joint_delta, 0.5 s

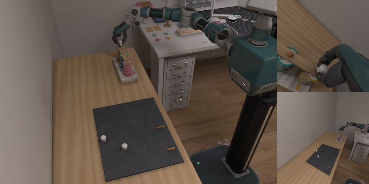R joints 44 88 -43 56 107 -55 -35, 465 -698 159, 5 -4 -100, 100 -7 5, 13, tips 14 31 124, 24 58 125, 6 61 125, -10 43 56, -22 42 50. Torso joints 656. Base. Camera 825 700 948, -25 -72 -64, -94 34 -3

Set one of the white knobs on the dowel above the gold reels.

R475518484527531547494487t501510497i499495498m500494497r500499500l500500500 B500500500
